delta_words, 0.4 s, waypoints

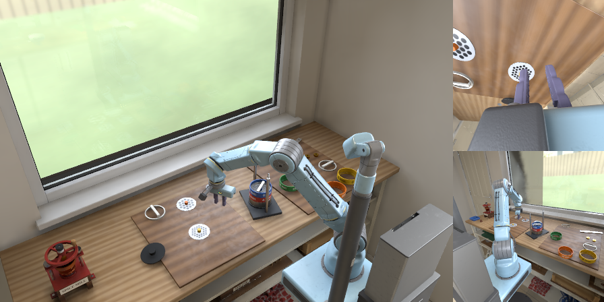R -48 1112 1262, 0 100 -1, 91 -1 -42, 26. Base. Camera 1241, 0 56 83, 100 1 0

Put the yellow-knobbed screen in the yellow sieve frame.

R left 86 down 70 near 60 tipaway 0
